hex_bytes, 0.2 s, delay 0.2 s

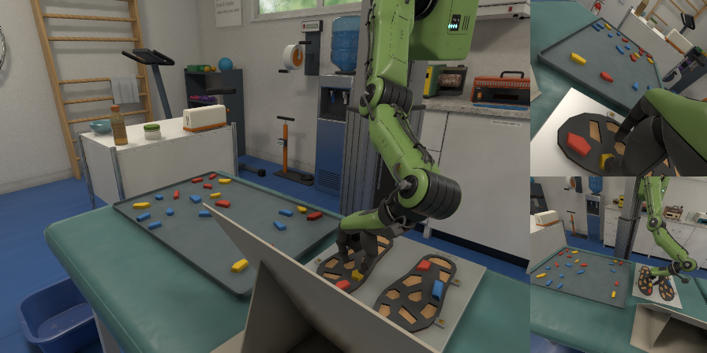R 172 396 540, -1 100 7, -60 -6 80, 13, tips 15 27 125, 15 66 126, 6 44 74, -10 40 66. Base. Camera 452, -1 36 93, 100 2 0

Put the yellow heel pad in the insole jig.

8908437F181D8207B5DF1800800800800800800800800800800800800800800800
